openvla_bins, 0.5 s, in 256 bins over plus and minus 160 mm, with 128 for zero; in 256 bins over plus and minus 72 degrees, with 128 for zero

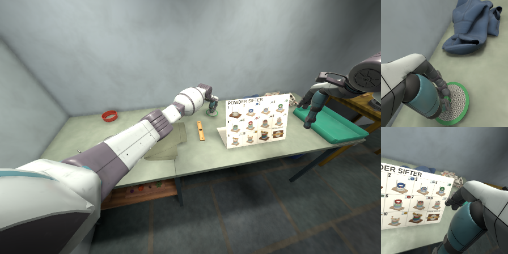R 474 -55 526, 0 71 70, 42 -64 65, 119, tips 21 -14 152, 30 130 154, 6 130 155. L 176 -137 1044, 0 71 71, -59 57 -57, 2, tips 21 -47 152, 30 -73 155, 6 -65 153. Base. Head 25 45. Camera 670, 0 -71 -70

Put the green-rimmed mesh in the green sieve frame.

128 128 128 128 128 128 255 128 128 128 128 128 128 128 128 128 84 115 69 128 126 125 1 128 128 128 128 128 128 128 128 128 128 128 128 128 128
